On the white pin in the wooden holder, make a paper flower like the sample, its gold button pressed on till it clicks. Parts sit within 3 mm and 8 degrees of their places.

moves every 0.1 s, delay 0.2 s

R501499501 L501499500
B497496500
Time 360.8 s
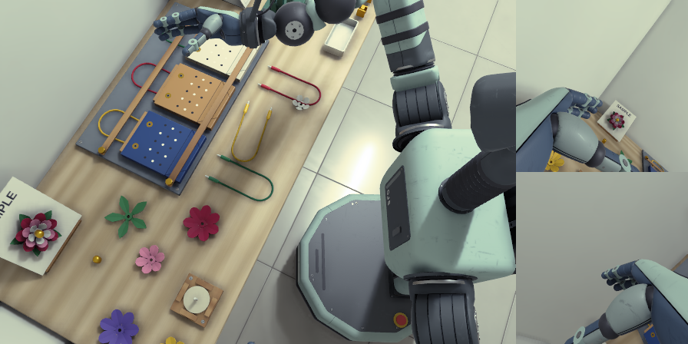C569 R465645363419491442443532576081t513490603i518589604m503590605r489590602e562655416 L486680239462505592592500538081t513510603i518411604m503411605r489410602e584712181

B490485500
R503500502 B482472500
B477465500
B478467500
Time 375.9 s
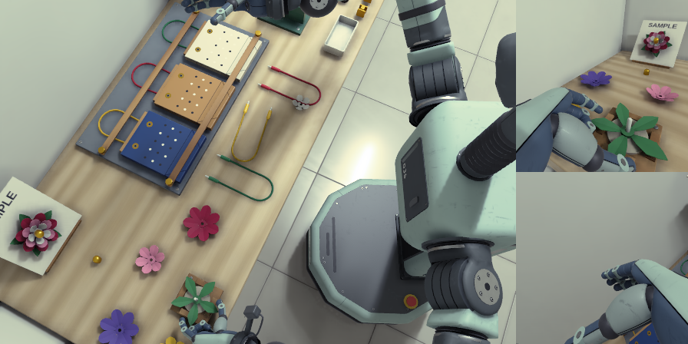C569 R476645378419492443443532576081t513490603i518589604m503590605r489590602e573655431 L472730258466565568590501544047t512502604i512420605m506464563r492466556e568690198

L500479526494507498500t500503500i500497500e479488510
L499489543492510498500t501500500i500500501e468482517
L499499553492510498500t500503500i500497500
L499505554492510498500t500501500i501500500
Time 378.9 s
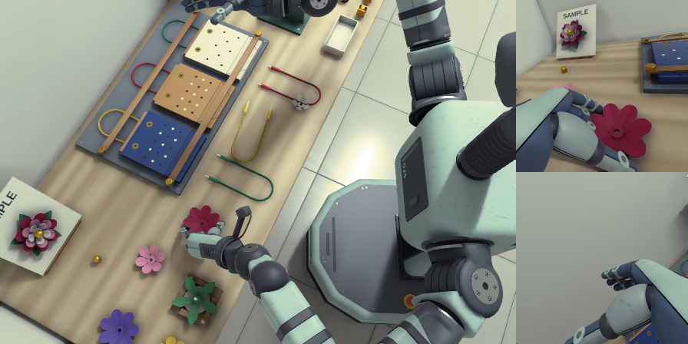C569 R476645379419491443443532576081t513490603i518589604m503590605r489590602e573655431 L469735303489580559598501518050t513503605i513419606m506464563r492466556e536678224

Lt500502500i500502500
Lt500500501i500505500m500500498r500500499
Lr500500498
Lt500495500i500504500m500500497
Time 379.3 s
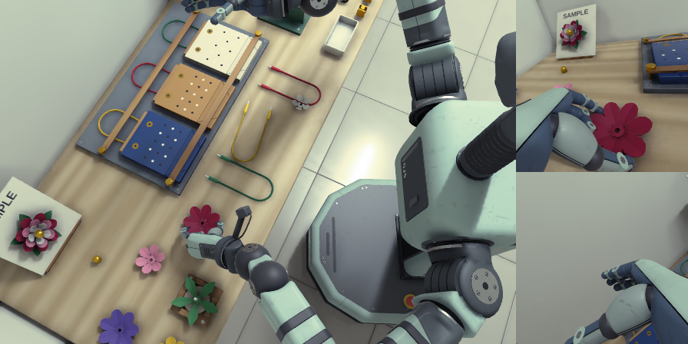C569 R476645379419491443443532576081t513490603i518589604m503590605r489590602e573655431 L469735303489580559598501518044t513500605i513424605m506464563r492466556e536678224

Lr500500498
Lm500500498r500500498
Li500504501
hold
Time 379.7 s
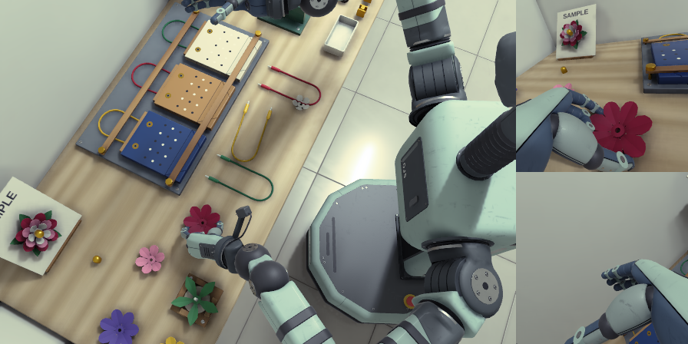C569 R476645379419491443443532576081t513490603i518589604m503590605r489590602e573655431 L469735303489580559598501518041t513498605i513426605m506464559r492466553e536678224

L501498499
L501490499500499500500
L501481498499499500500
L501475489498498500500
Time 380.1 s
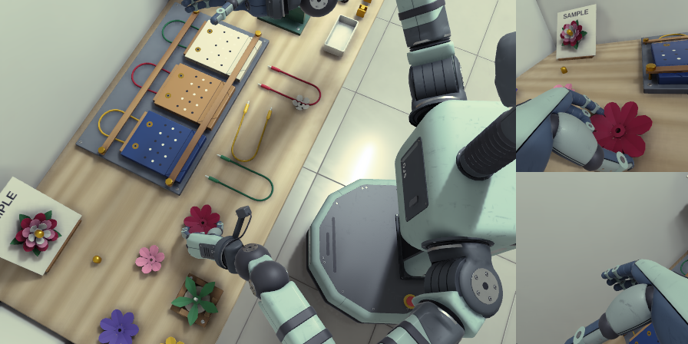C569 R476646379419492443443532576081t513490603i518589604m503590605r489590602e573655431 L469735303489580559598501518041t512498605i513426606m506464559r492466552e536678224

L500474476497496499500
L499478462497495499500
L497484454497495499500
L497490450496495499500e520503479
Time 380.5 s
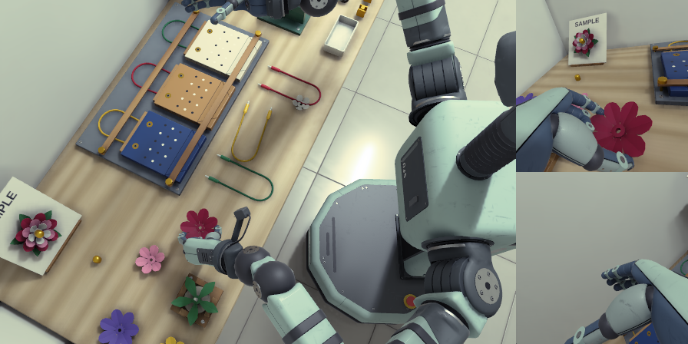C569 R476646379419491443443532576081t513490603i518589604m503590605r489590602e573655431 L469725297487582556598501522041t513498605i513427606m506464559r492466552e539673222

L497491450496495499500
L497493450496495499500
L497495451496495499500
L498497454497495499500
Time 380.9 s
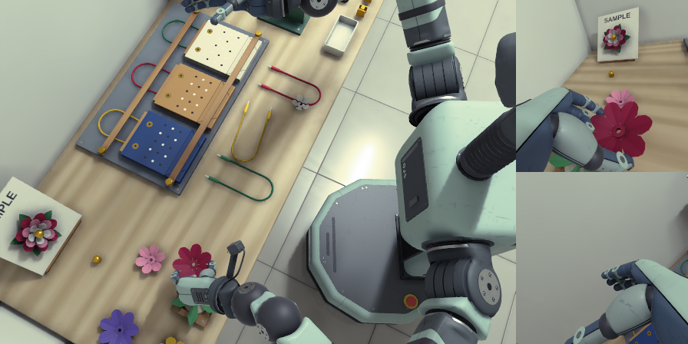C569 R476645378419492443443532576081t513490603i518589604m503590605r489590602e573655431 L467721276484585551596501529041t513498605i513427606m506464559r492466552e548673214

L498498458497496499500
L499499469498497499500
L499500479498498500500
L500500490
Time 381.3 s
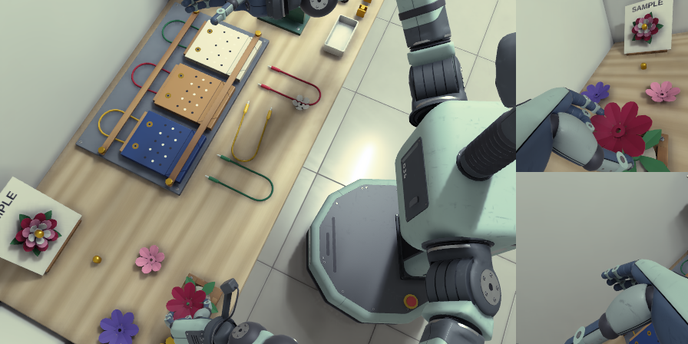C569 R476645378419492443443532576081t513490603i518589604m503590605r489590602e573655431 L466720257483587546594500535041t513498605i513427606m506464559r492466552e555675208

hold
L501499500
hold
L501499502
L504500509499500500500
L507501516498500499500
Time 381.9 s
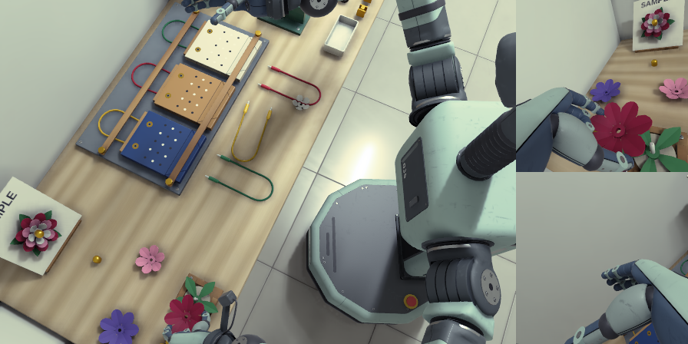C569 R476645378419492443443532576081t513490603i518589604m503590605r489590602e573655431 L466720253482588544593501536040t513498605i513427606m506464559r492466552e557675207

L509502520497500499500
L509503521496500499500e490496508
L506505515
L503507508499500499500
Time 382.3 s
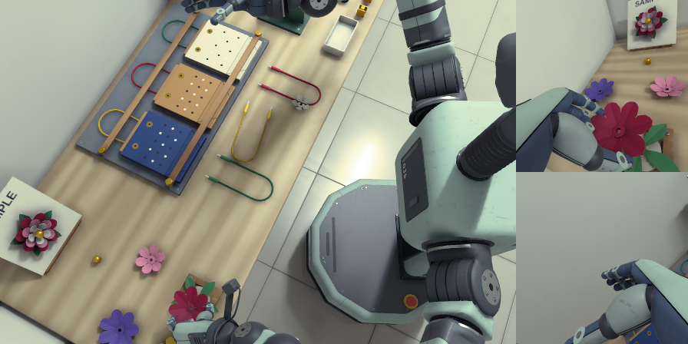C569 R476645378419492443443532576081t513490603i518589604m503590605r489590602e573655431 L468721258483589542593501536040t513498605i513427606m506464559r492466552e555673208

L501506502
L500505500
L499505499
L499505499
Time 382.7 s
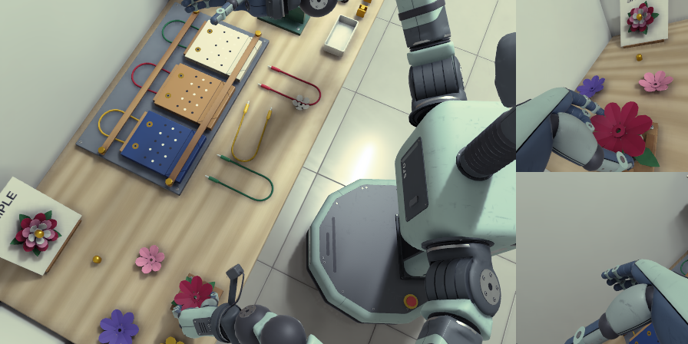C569 R476645378419492443443532576081t513490603i518589604m503590605r489590602e573655431 L469724262484590540593501536040t513498605i513427606m506464559r492466552e552673210

L500504500
L500503500
hold
L501500500
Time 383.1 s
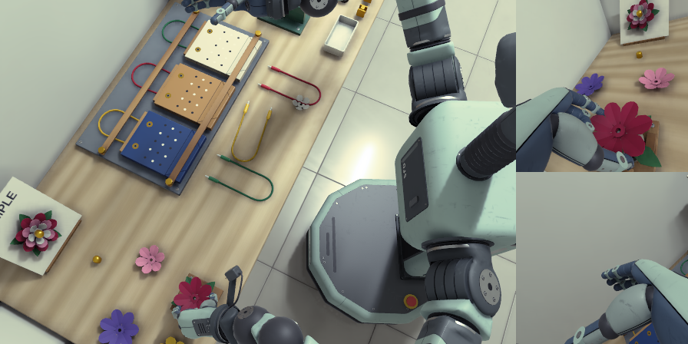C569 R476645378419492443443532576081t513490603i518589604m503590605r489590602e573655431 L469726262484590540593501536040t513498605i513427606m506464559r492466552e552674210

hold
hold
Lt500498500i500501500
Lt500499500
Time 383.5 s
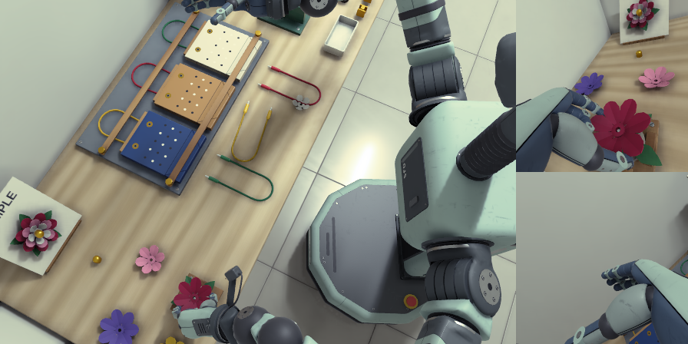C569 R476645378419492443443532576081t513490603i518589604m503590605r489590602e573655431 L469726262484590540593501536040t513498605i513427606m506464559r492466552e552674210

L501501500t500501500i500499500
L501503500
L501506500i500501500
L501507500i500501500
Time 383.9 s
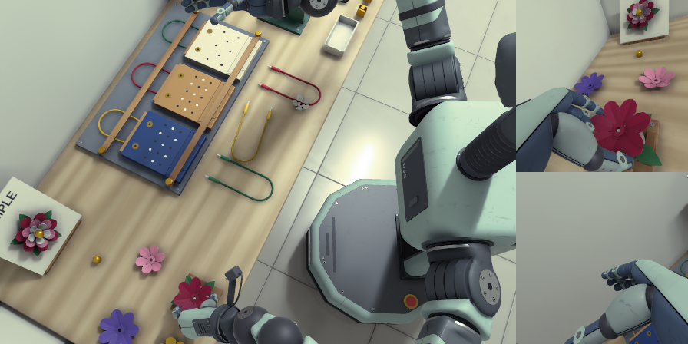C569 R476645378419492443443532576081t513490603i518589604m503590605r489590602e573655431 L469727262484590540593501536041t512498605i513427606m506464559r492466552e552674210

L501507500t500502500i500499500
Lt500505500i500495500
Li500494500
Lt500502500i500495500m500500501r500500501
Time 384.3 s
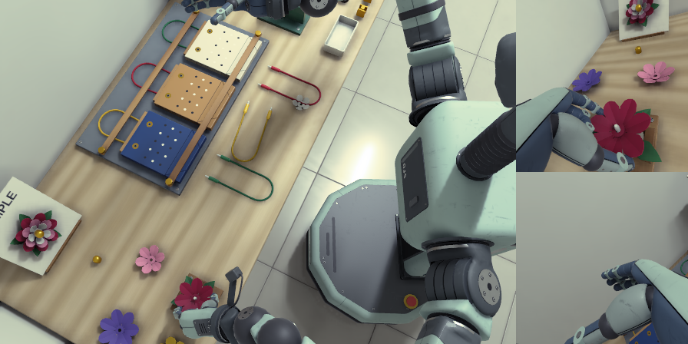C569 R476645378419492443443532576081t513490603i518589604m503590605r489590602e573655431 L469730262484590540593501536043t512500605i513426606m506464559r492466552e552676210

Li500497500m500500502r500500502
Lm500500503r500500503
Li500499500
hold
Lm500500501
L501498500t500499500
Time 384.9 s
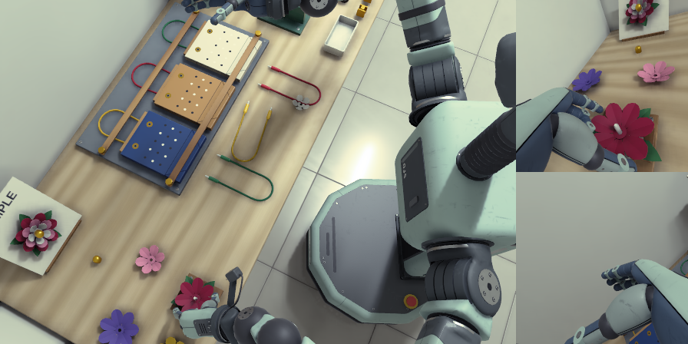C569 R476645378419492443443532576081t513490603i518589604m503590605r489590602e573655431 L469730262484590540593501536049t512503605i513419606m506464562r492466555e552676210

L501491500t500497500i500502500
L501482501500499501500t500491501i500507501m500500498r500500499
L499477502502496502500t500499500i500500499m499500500r500500501
L497478505505493503500t500495500i500503500r500501500
L490487510508490504500t500503499i500496499m500500501r500500501
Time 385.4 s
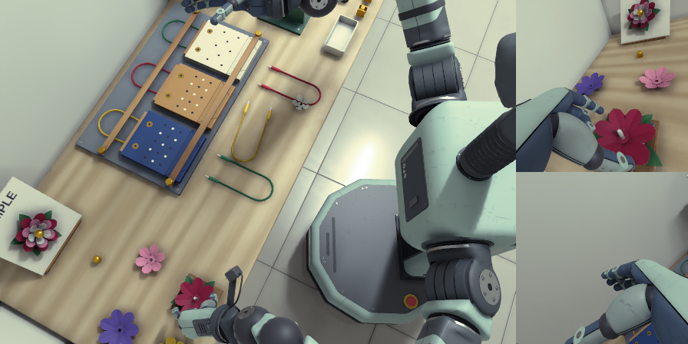C569 R476645378419492443443532576081t513490603i518589604m503590605r489590602e573655431 L468725262483590540593501537042t512498605i513423606m505464561r492466555e552674210

L483497516509488506500t500500499i500501500
L476506522510487506500t500502500i500500499
L473511525510487506500
L474512525509487506500
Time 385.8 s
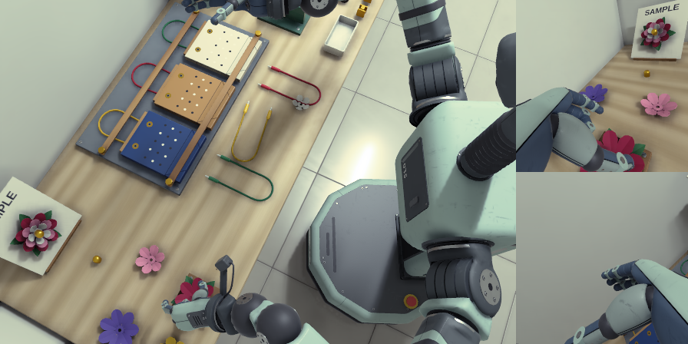C569 R476645378419492443443532576081t513490603i518589604m503590605r489590602e573655431 L462721267470583546586502551043t512498604i513422606m505464562r492466556e549672213

L477510522508488506500i500501500e475509523
L483507516507491504500t500499500
L488505511505494503500
L494502505
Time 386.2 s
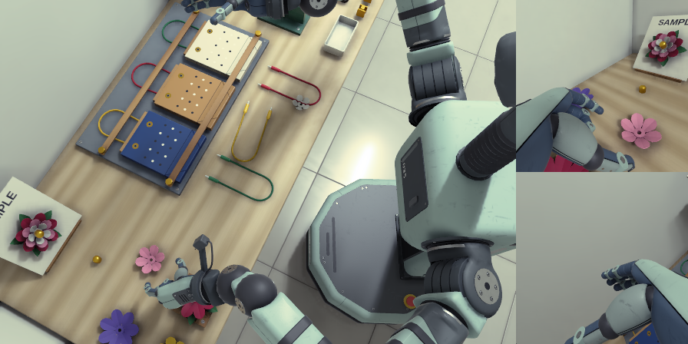C569 R476646379419492443443532576081t513490603i518589604m503590605r489590602e573655431 L451725277455574550576501565043t512499605i513423605m505464562r492466556e538674222

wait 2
L502499500
L501500501
L496503505
L490507509500499500500
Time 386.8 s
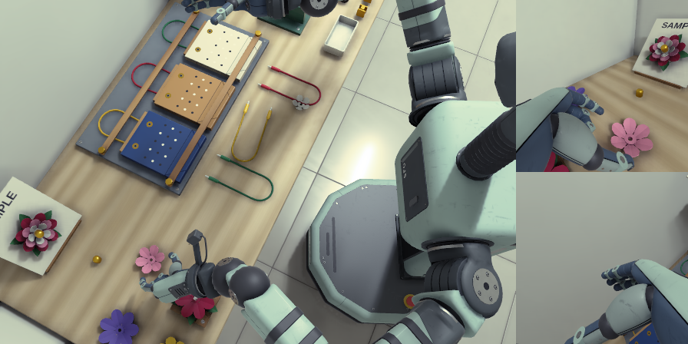C569 R476645378419491443443532576081t513490603i518589604m503590605r489590602e573655431 L448726279452572550573501568042t512498605i513424605m505464562r492466556e535675226

L488510511
L489511512
L492511508
L496510504
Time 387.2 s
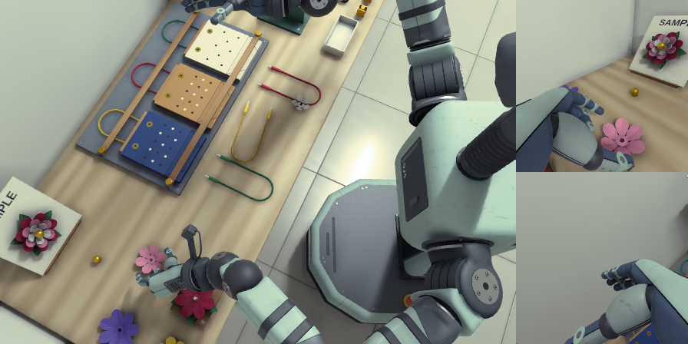C569 R476645379419491443443532576081t513490603i518589604m503590605r489590602e573655431 L445729282452572550573501569042t512498605i513424605m505464562r492466556e532676230

L499509501
L500508500
L501505500
hold
